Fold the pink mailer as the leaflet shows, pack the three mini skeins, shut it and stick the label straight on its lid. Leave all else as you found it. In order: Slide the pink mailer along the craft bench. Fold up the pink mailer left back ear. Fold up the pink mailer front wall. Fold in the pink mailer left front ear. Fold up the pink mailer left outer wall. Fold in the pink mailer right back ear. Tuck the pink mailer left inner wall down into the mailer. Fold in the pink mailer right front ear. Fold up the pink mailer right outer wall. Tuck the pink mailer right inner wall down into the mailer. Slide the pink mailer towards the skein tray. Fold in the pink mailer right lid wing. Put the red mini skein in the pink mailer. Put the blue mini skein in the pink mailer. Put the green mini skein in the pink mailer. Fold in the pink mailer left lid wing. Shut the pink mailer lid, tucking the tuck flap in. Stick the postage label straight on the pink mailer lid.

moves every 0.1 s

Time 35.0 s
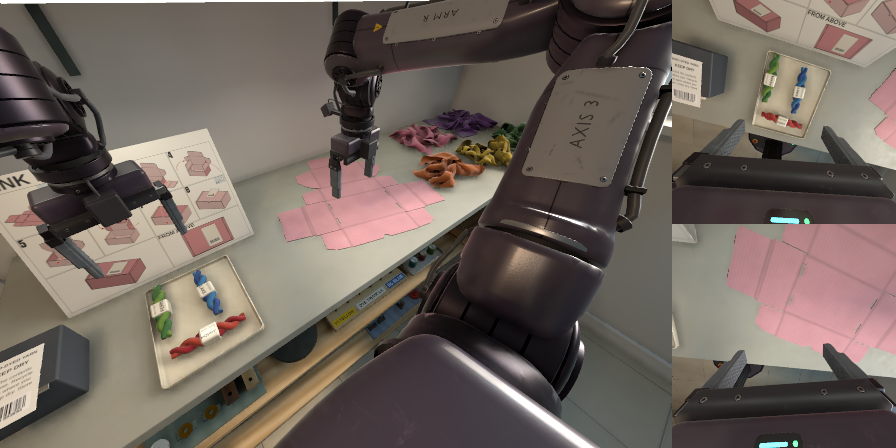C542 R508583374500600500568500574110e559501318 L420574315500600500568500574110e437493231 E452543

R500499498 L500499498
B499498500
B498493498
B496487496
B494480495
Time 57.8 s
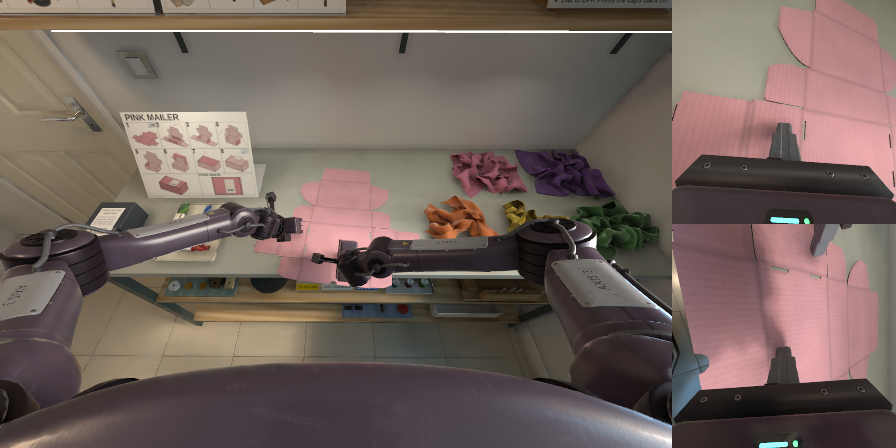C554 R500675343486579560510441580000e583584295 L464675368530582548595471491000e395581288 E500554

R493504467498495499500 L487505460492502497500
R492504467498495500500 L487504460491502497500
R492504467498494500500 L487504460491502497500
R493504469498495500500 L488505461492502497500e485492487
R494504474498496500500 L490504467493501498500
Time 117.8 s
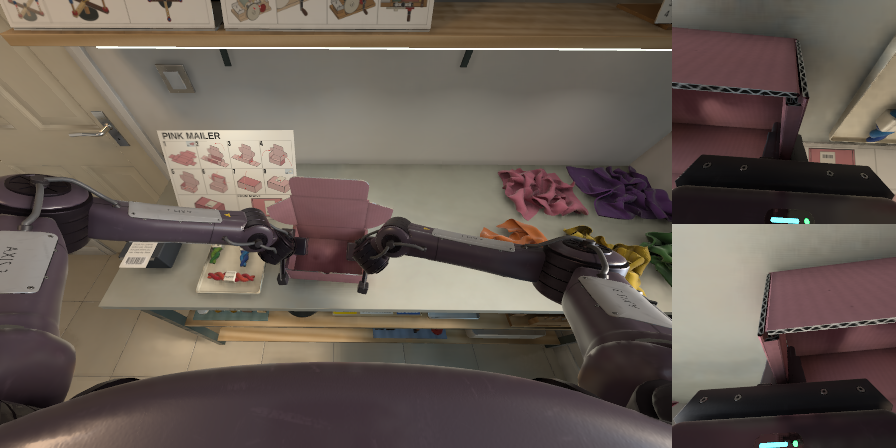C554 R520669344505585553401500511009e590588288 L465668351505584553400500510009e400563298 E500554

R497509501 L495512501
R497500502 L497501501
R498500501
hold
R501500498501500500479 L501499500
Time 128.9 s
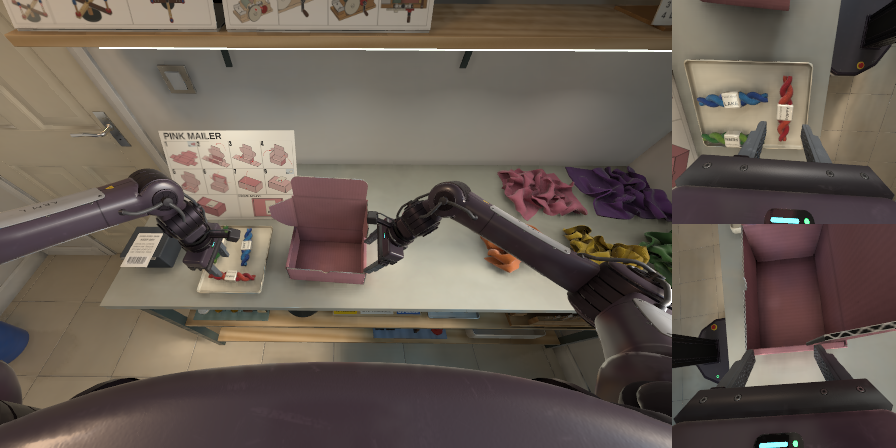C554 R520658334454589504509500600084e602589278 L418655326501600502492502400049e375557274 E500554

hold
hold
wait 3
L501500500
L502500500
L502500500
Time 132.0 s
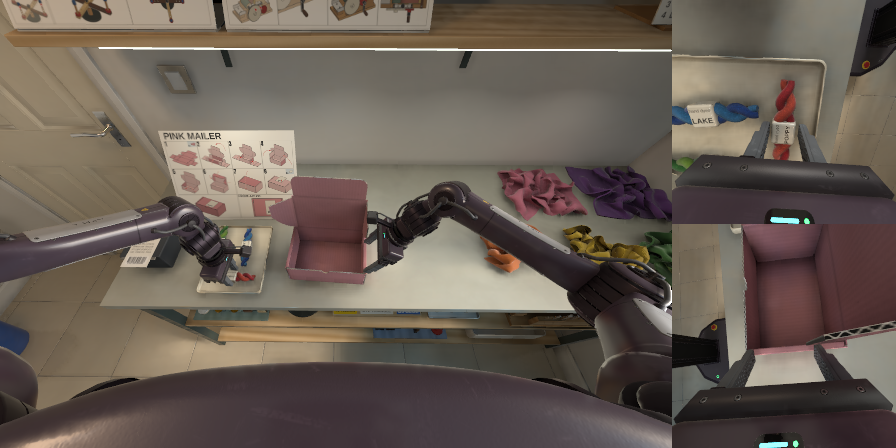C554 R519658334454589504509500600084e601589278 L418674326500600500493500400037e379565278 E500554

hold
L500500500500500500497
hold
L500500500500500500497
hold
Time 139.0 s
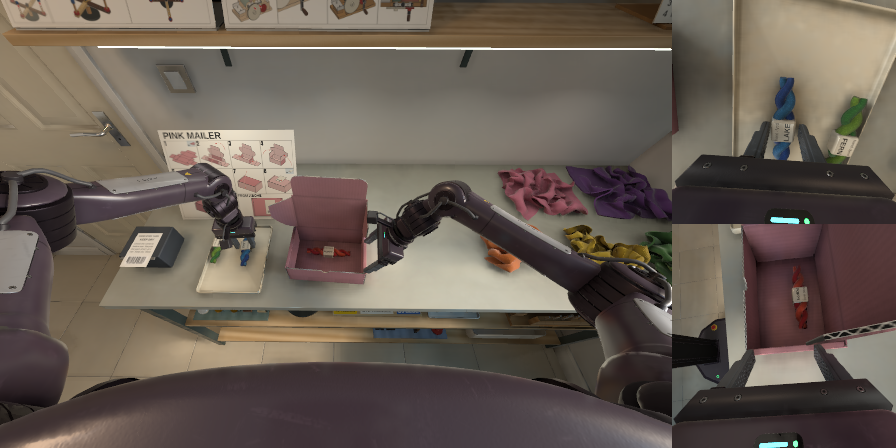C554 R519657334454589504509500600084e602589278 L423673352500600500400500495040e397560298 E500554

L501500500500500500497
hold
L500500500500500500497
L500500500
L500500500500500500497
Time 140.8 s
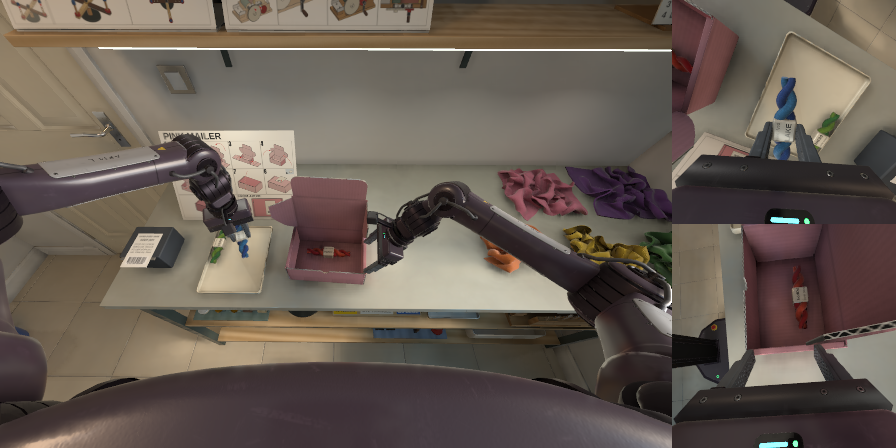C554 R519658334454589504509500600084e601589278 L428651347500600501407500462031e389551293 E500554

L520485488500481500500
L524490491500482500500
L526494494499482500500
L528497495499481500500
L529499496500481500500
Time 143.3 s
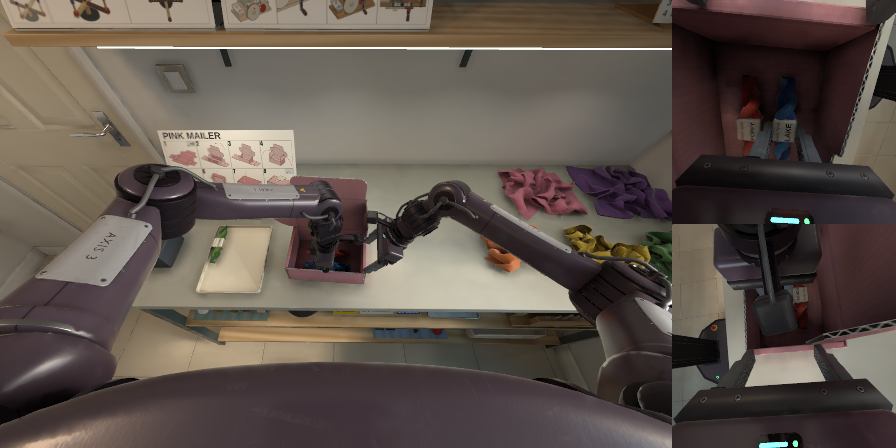C554 R519657334454589504509500600084e601588278 L490674335499600500491500400034e431568310 E500554

hold
hold
hold
L500496500500501500500
L500476500500509500500
L498455501500518500500
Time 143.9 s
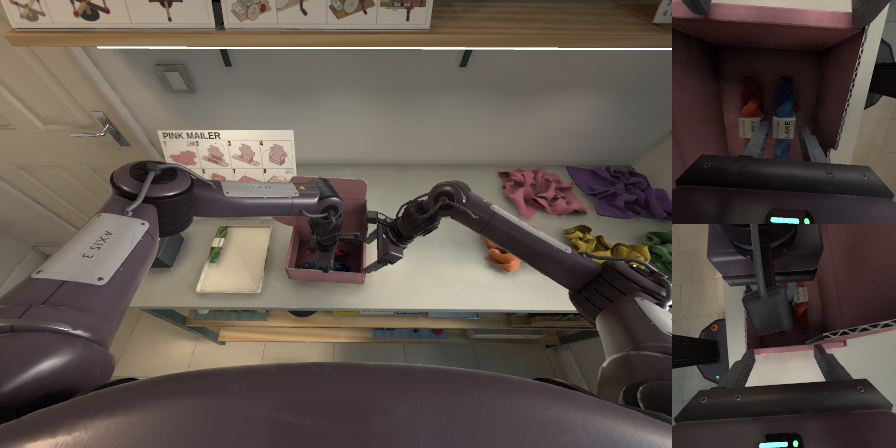C554 R519657334454589504509500600084e601588278 L490669335499600500485500401042e430565310 E500554

L489449503500521500500
L477455505500521500500
L462471508499522500500
L450486510499522500503
L444496509499521500500
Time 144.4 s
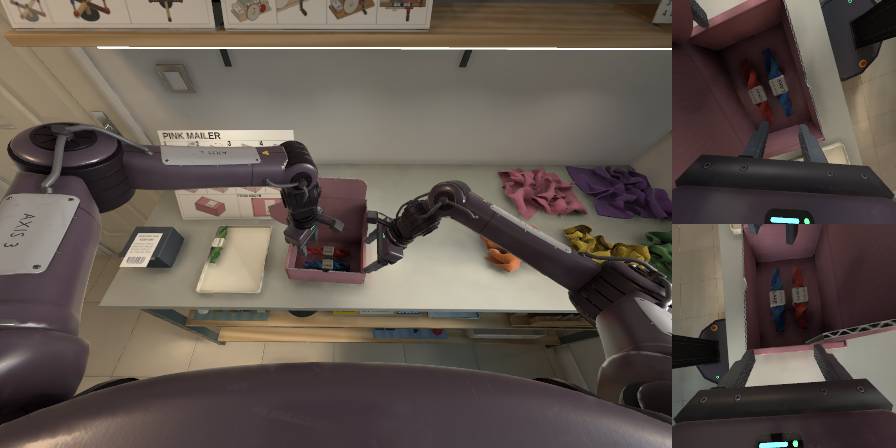C554 R519657334454589504509500600084e601588278 L475649338499600500446500416042e414551308 E500554

L444499508500522500505
L444499506500522500500e465489482
L444500506500521500500e468488481
L445500506500522500500
L445501506500522500500
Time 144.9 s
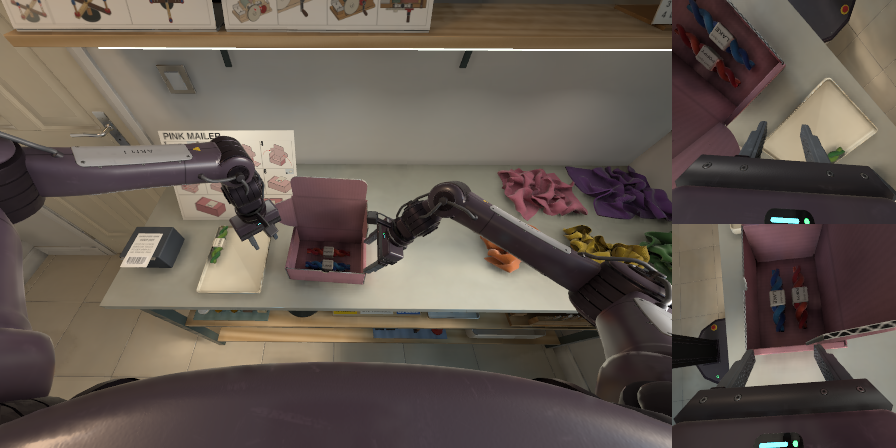C554 R519658334454589504509500600084e602588278 L444649342500600500417500445047e396546298 E500554

L445502509500522500500
L446504513500522500500
L447506517500522501500
L449508520500522501500
L449508521500522500500e499507500
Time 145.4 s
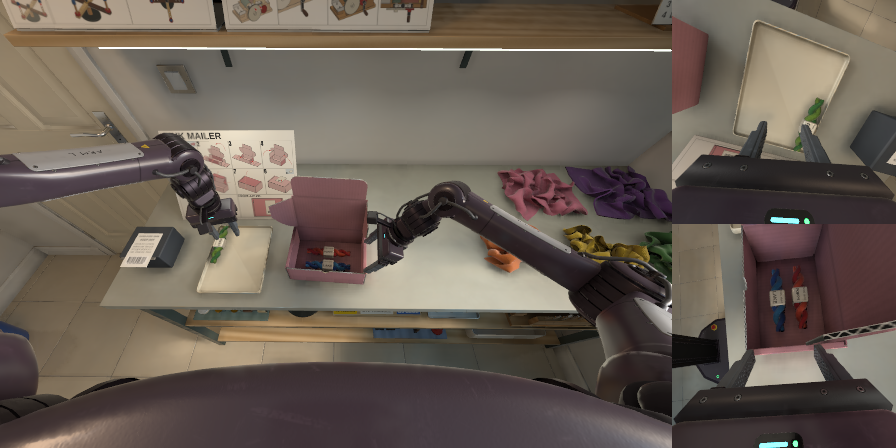C554 R519658334454589504509500600084e602588278 L414652350500600500401500483047e388545292 E500554

L453508520500520500500e500514502
L471505511500512501500
L492501504
hold
hold
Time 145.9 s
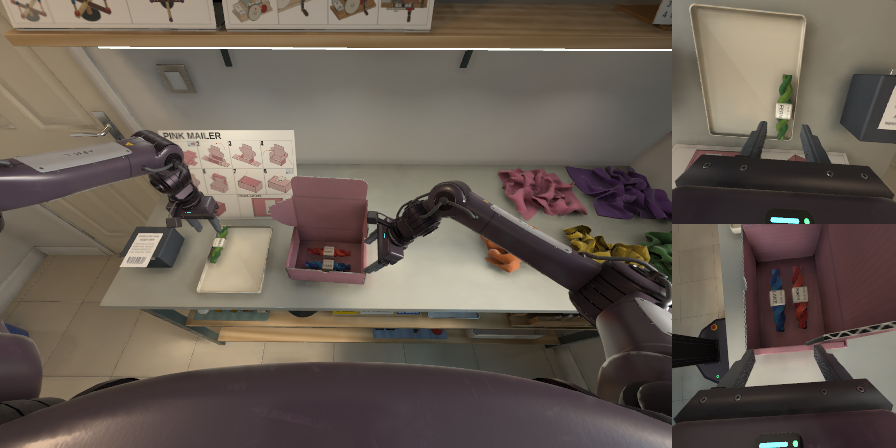C554 R519658334454589504509500600084e602588278 L401654356499600500400499502047e389548292 E500554

hold
hold
L500513499500501500500
L500526498
L501531499
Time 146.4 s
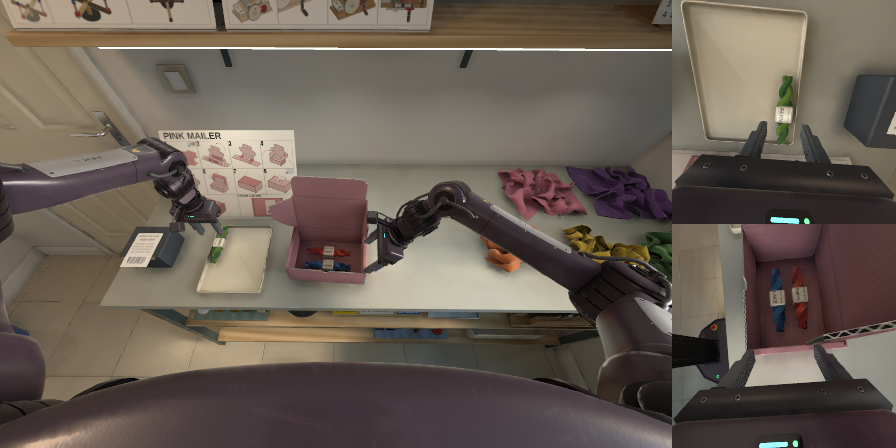C554 R519658334454589504509500600084e602588278 L401660355499600500400499503047e390551293 E500554

L501529500500501499500
L501523500
L500517500
L500513500
L500509499
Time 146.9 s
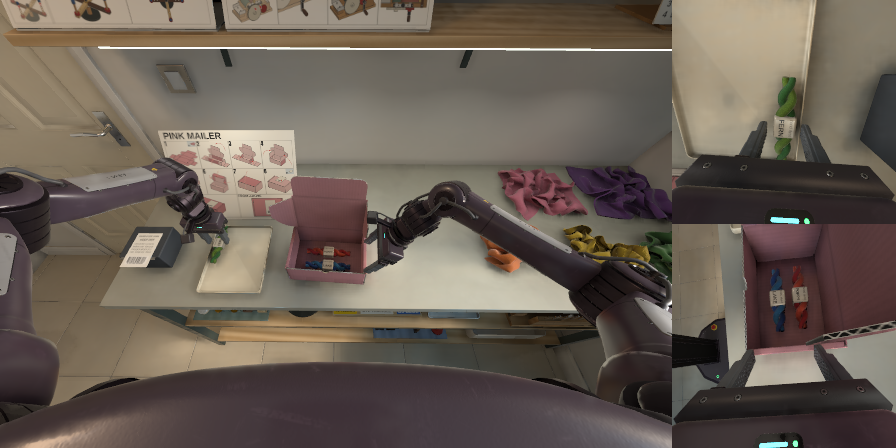C554 R519658334454589504509500600084e602588278 L401672355500600500400500504047e393558295 E500554

L500505500
hold
hold
L501499500500500500497
hold
hold
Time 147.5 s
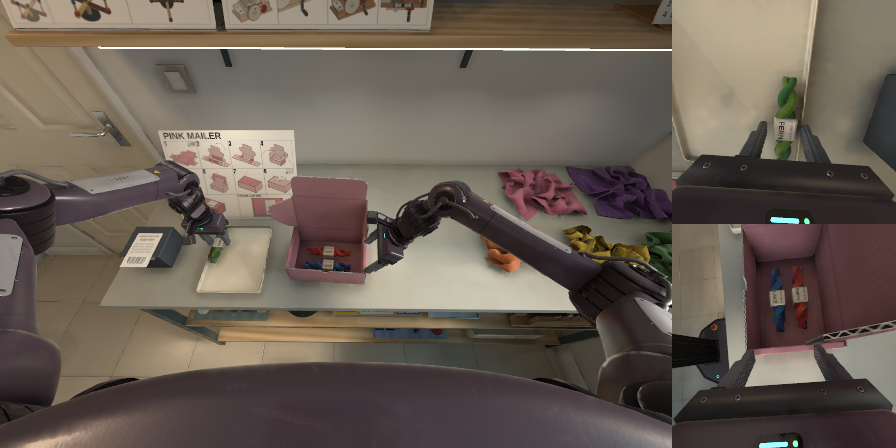C554 R519658334454589504509500600084e602588278 L401673355500600500400500504045e393559296 E500554

L500500499500500500497
hold
L500500500500500500497
hold
L500500500500500500497
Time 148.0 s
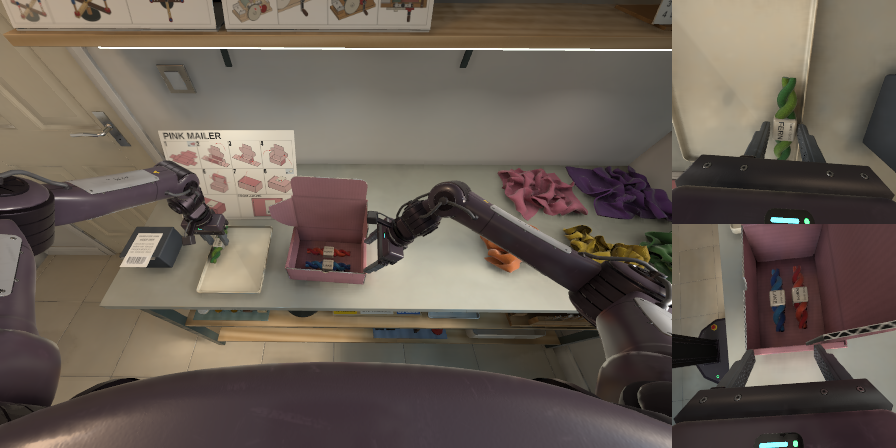C554 R519658334454589504509500600084e602588278 L401673355500600500400500504039e393559295 E500554

hold
L501500500500500501497
hold
L501499500500500500497
hold
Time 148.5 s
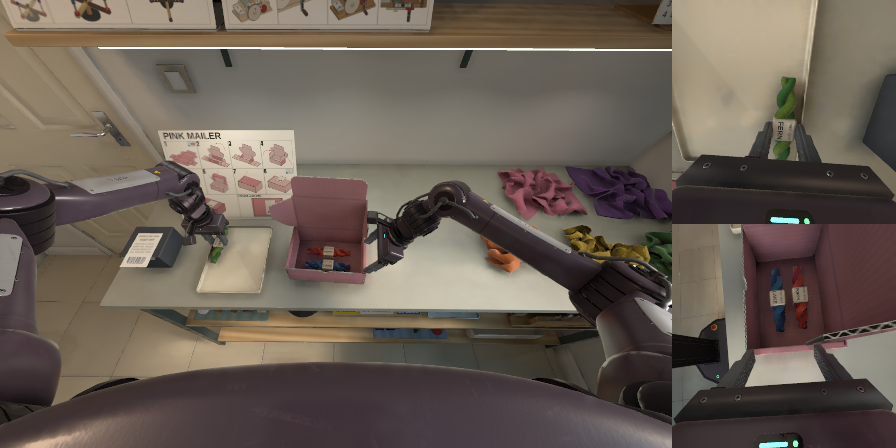C554 R519658334454589504509500600084e602588278 L401673355500600500400500504031e393559296 E500554

L500500500500500500497
hold
hold
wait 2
L503476499500498500500
L506454498500496500500
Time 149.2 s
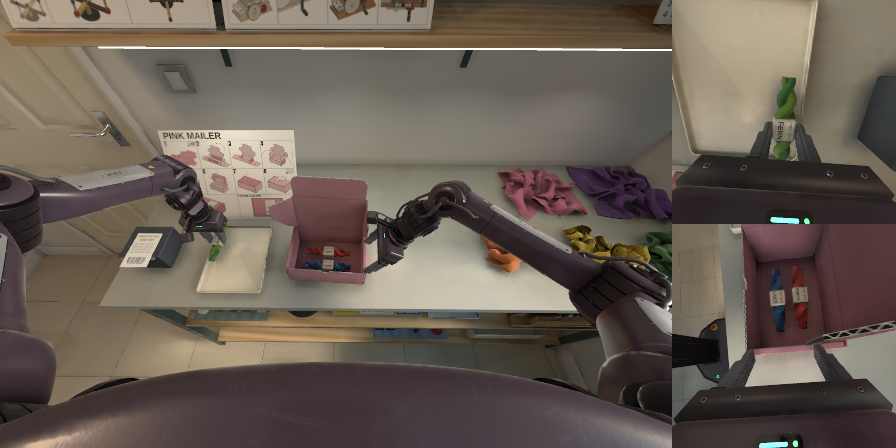C554 R519658334454589504509500600084e602588278 L402669355500600500400500503031e392556294 E500554

L512457496500491499500
L518473493500485499500
L522483491500482499500
L524487491501481499500
Re497503500 L526489490501481500500e498496498
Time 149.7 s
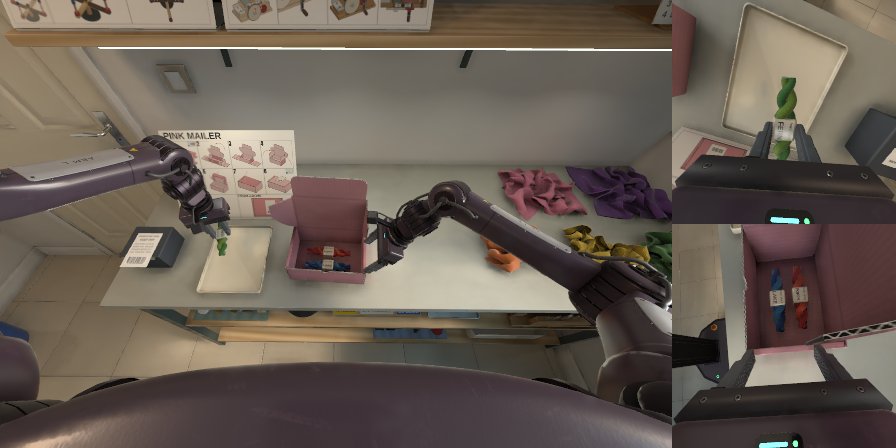C554 R519658334454589504509500600084e602588278 L413653351501600502404502472031e386550289 E500554

L526489490500482500500
L527490490500482499500
L527491491500481499500
L527491491500481499500
L528492492501482499500
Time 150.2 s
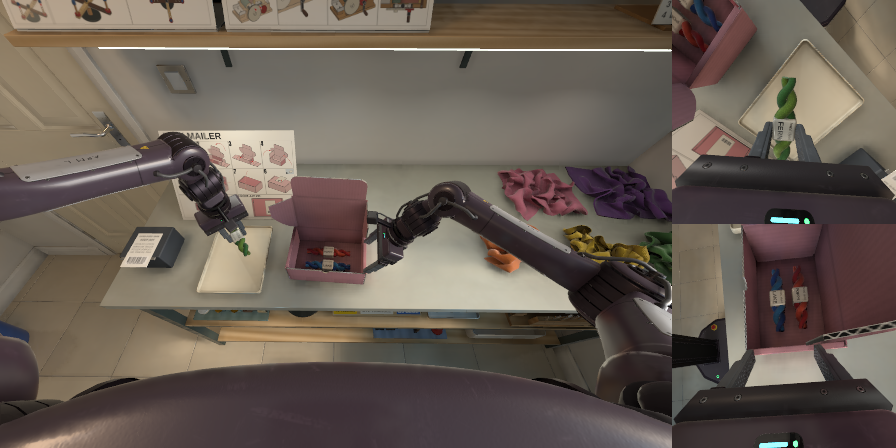C554 R519658334454589504509500600084e602588278 L427648345502600503420503440031e385550289 E500554

L528495493501482499500
L529496494500482499500
L529497496500482499500
L529498497500481499500e513501513
L530500496500481499500
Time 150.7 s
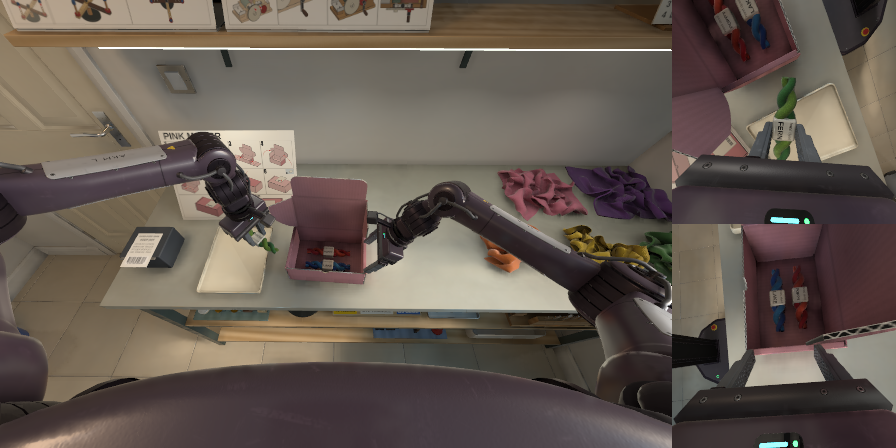C554 R519658334454589504509500600084e602588278 L443646343502600505446505416031e390551293 E500554

L530500497501482499500
L529500497501482499500
L529499497500482499500
L529499496500482499500
L530500497501482500500
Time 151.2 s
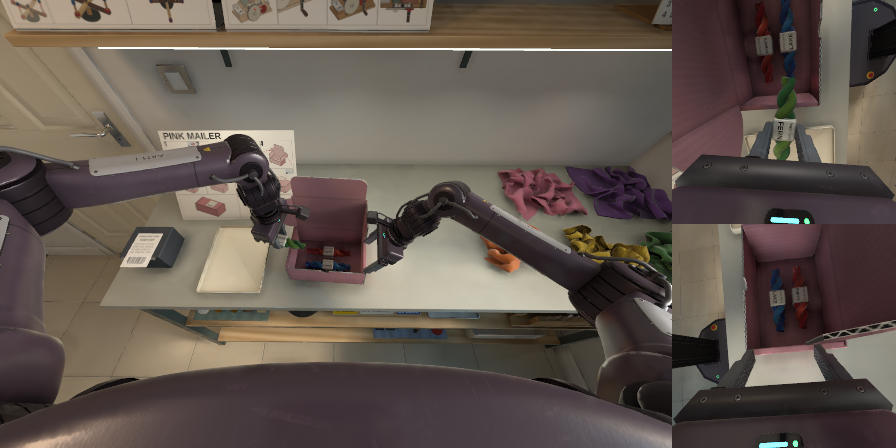C554 R519658334454589504509500600084e601588278 L460646340501600507478507403031e398554300 E500554

L537500497500485500500e528501517
L545502497500490499500e537496520
L552507500e544500520
L555514502500499500500e550507518
L542530502
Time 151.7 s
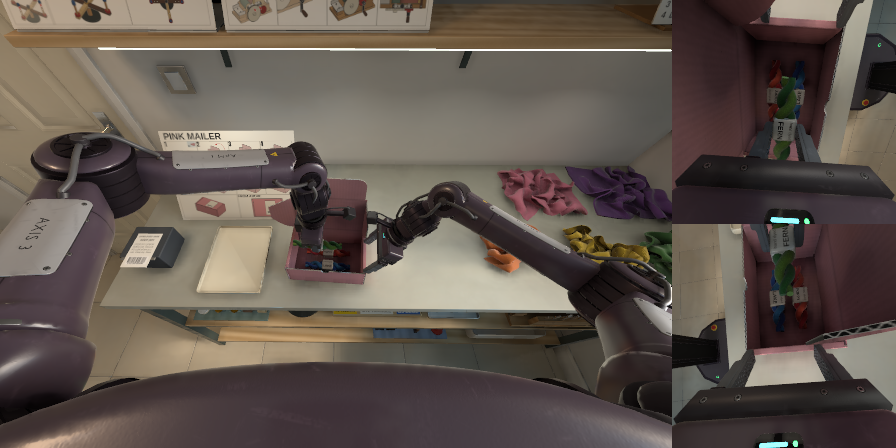C554 R519658334454589504509500600084e601589278 L486651340500600507490507401031e419555310 E500554

L527542502
L511538501
L501524501
L498516500
L498512500501500500511
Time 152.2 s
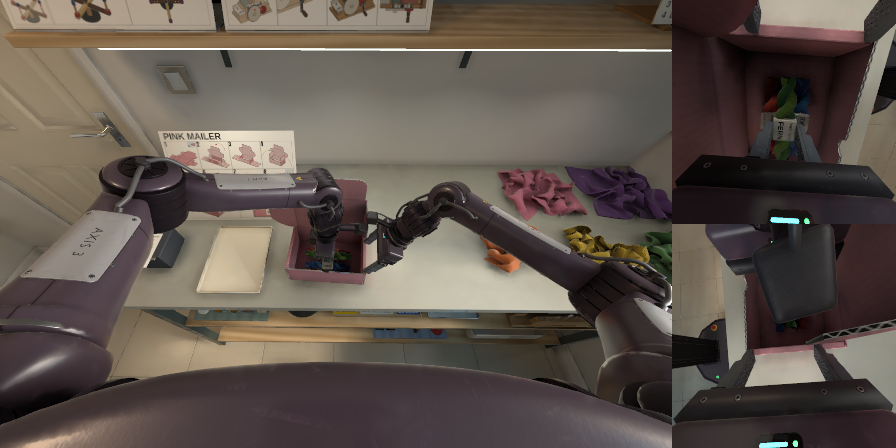C554 R519658334454589504509500600084e601589278 L491667340500600507490507401031e429565310 E500554

hold
L499501500
L499500500
hold
hold
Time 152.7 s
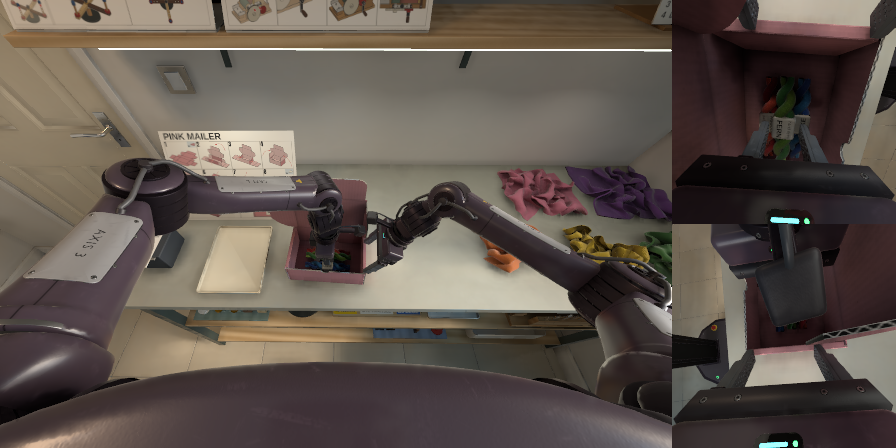C554 R519658334454589504509500600084e601589278 L491668340500600507490507401042e429566310 E500554

L499496500
L497475500
L492455500499500499497
L475459498498500496500
L457474496498500492500
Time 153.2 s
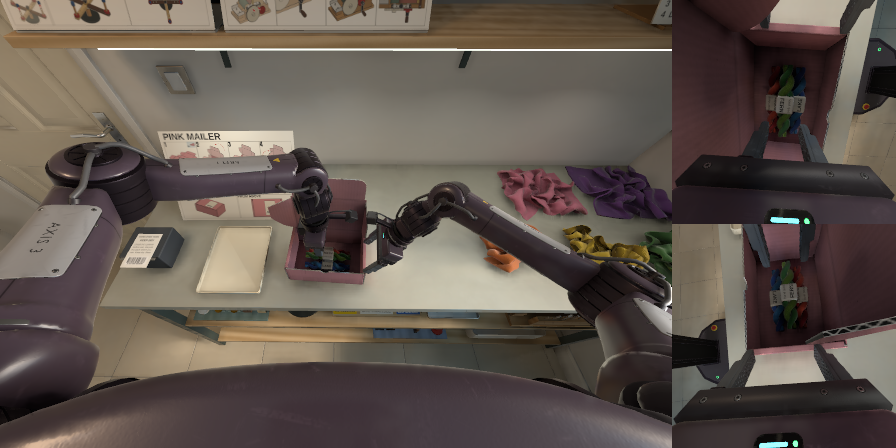C554 R518658334454588504509500600084e601589278 L483652340504600506491507401042e419559309 E500554

L447485498497500487500
L445491501495501483500
L446493504494501481497
L448492506495501480500
L448492508495501481497
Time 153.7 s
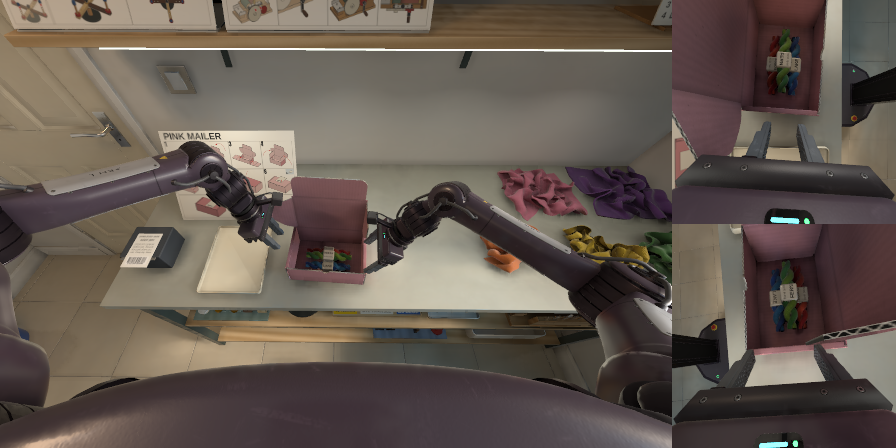C554 R519658334454589504509500600084e602589278 L454647342537593497491501400033e387558290 E500554

L449492511495500481500
L459492524495500481497
L472493536495501481500e520498522
L489493541495501483497e536495538
L500493543496500485500e547498541
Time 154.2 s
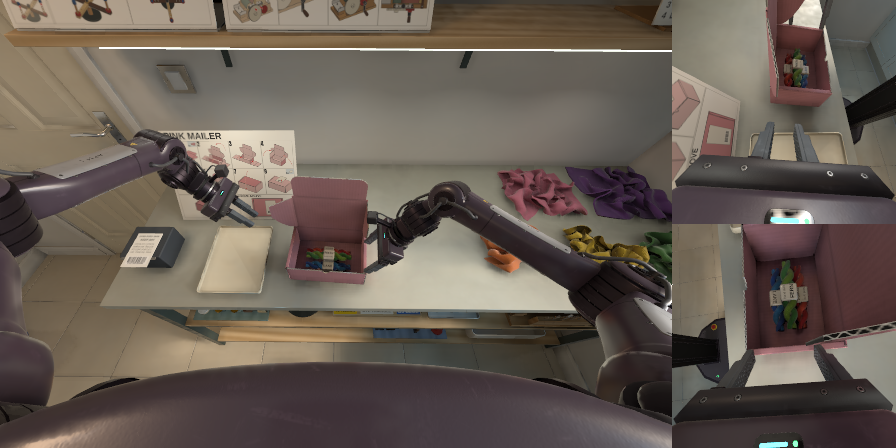C554 R519658334454589504509500600084e602588278 L438642358566574488489495401027e390557293 E500554

L508494540497500487497e552505537
L526492532498500491500e545510527
L539493521499500494497
L527497509
L509499503500499499497
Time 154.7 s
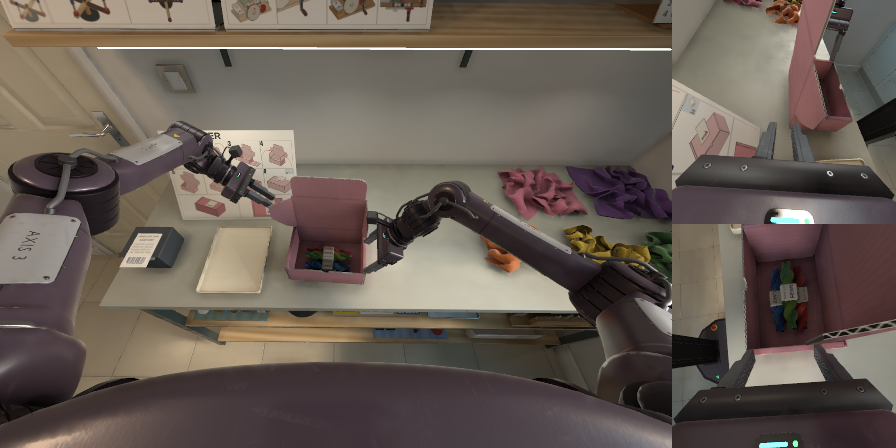C554 R519658334454589504509500600084e601588278 L450639371575564486487494401018e409560305 E500554

hold
L499501499500500500497
hold
L500500499500500500497
hold
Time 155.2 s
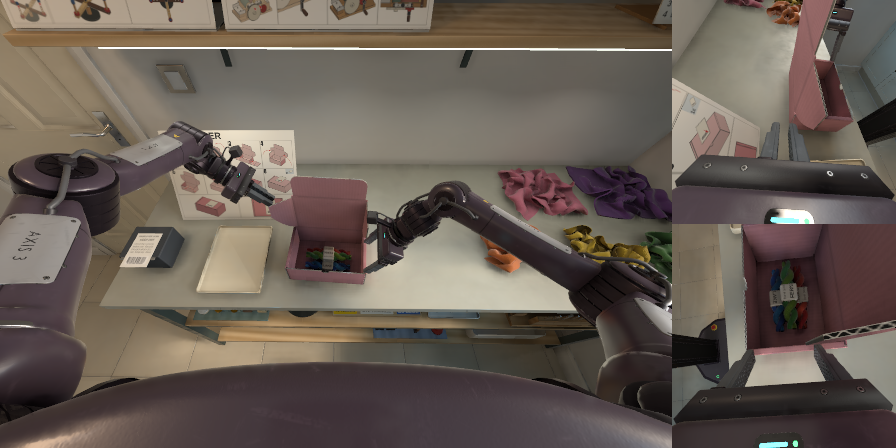C554 R519658334454589504509500600084e602588278 L450639371575564486488494401012e409560305 E500554

L500500500500500500497
hold
L501500499500500500497
hold
L500500499500500500497
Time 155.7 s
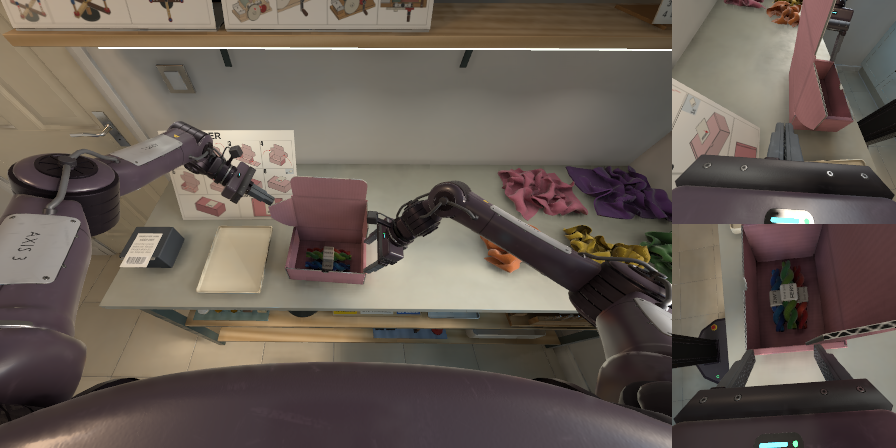C554 R519658334454589504509500600084e602588278 L450639371575564486488494401000e409560305 E500554

L506500497
L517500494
L514500484499500500500
L501500470
L496502462502499500500
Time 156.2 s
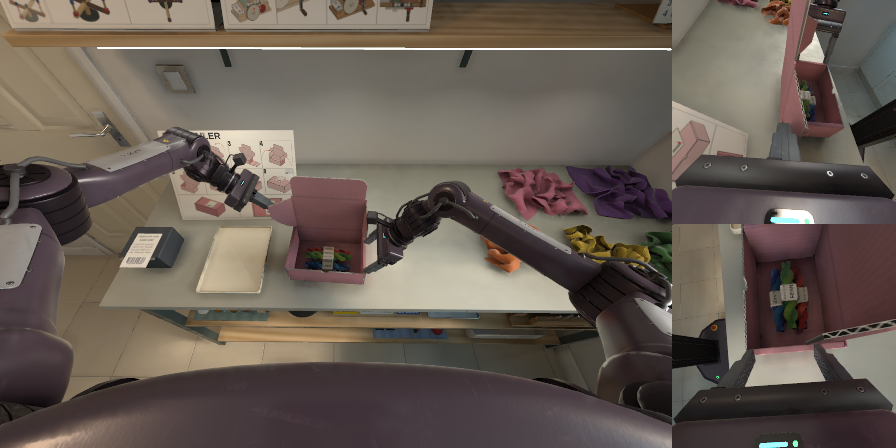C554 R519658333454589504509500600084e601588278 L453640361575564486488493401000e400560300 E500554

L501503461505498499500
L511503465508497500500
L522503469511496503500
L528501478512495505500e479500471
L527499488513494506500e487498481
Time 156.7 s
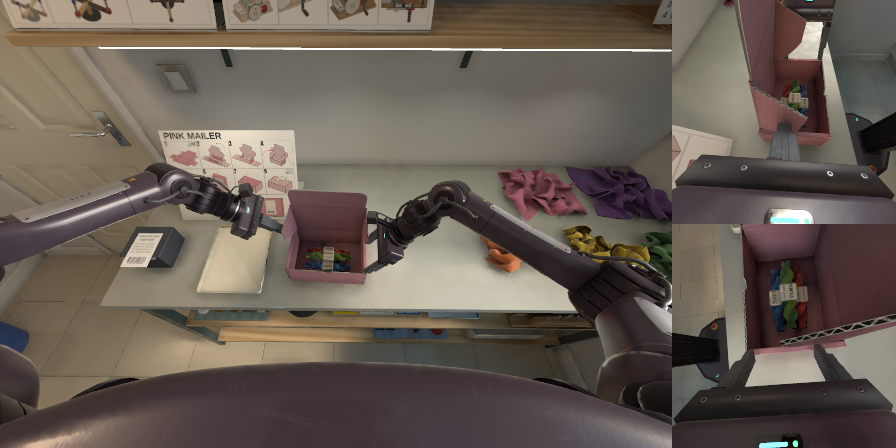C554 R519658334454589503508500600084e602588278 L462641346572569506496512401000e380563280 E500554

L524497496514494507500
L521497500514494508500
L519497504514494508500
L519497507513494509500
L519497511512495511500
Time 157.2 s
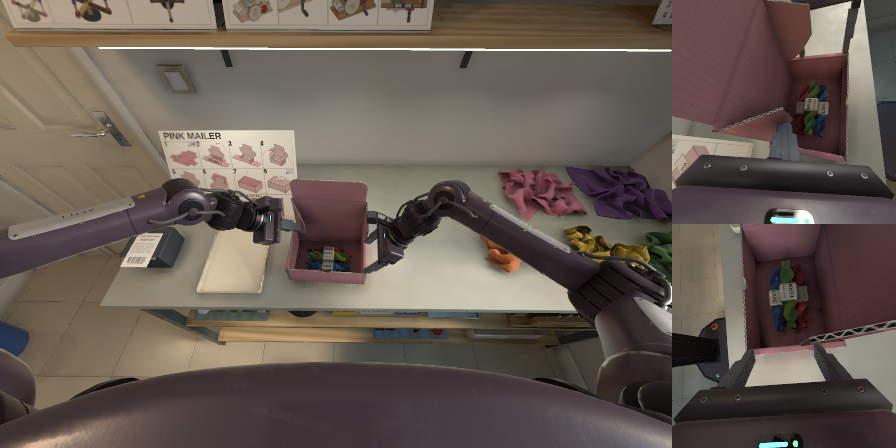C554 R519658334454589503508500600084e602588279 L472640348557575533504538407000e378564277 E500554

L519496514511495512500
L519498519510494512500
L518500525509495513500
L514501521506496511500
L507500511
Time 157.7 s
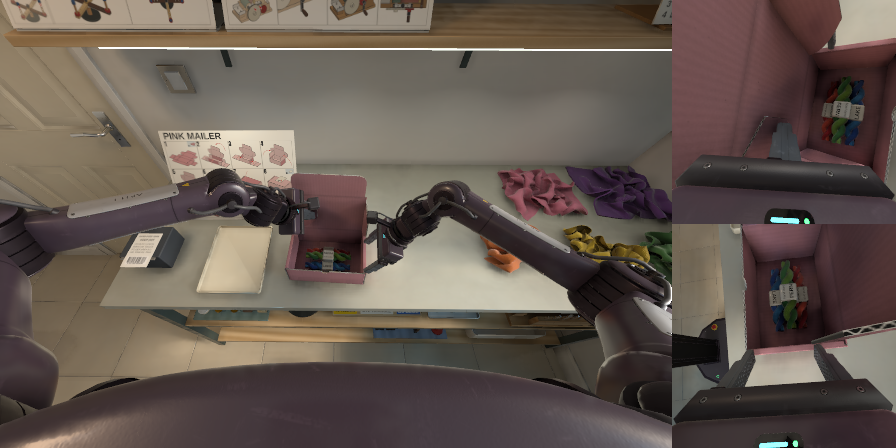C554 R519658334454589504509501600084e601588278 L480639357537579549502552415000e388565289 E500554

L498500496499501498500
R501511498 L489499482495504491500
L484500477493505488500
L483502480491505488500
L485504485490506488500
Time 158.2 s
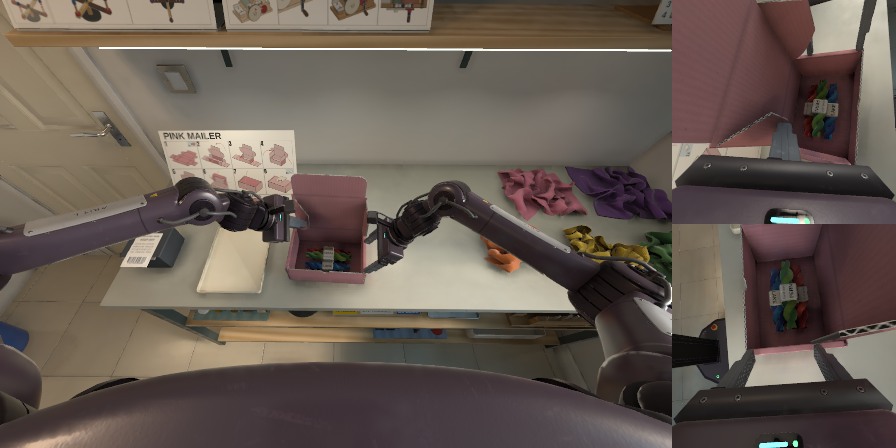C554 R519658334454589504509500600084e602588279 L474639349554576536504541409000e380565281 E500554

L486503490489506489500
L485503492488505491500
L485503494488506491500e498496498
L484504496488506492500e502496505
L484503499488506493500
